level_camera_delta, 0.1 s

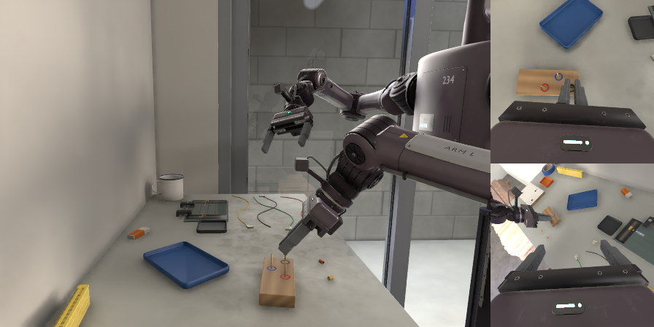R 105 106 934, -33 66 -68, -76 24 60, 110. L 84 273 638, -62 78 11, 17 0 98, 7. Camera 330, 0 17 99, 100 -1 0

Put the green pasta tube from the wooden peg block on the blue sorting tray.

R500500500500500500500 L500482500500500500498
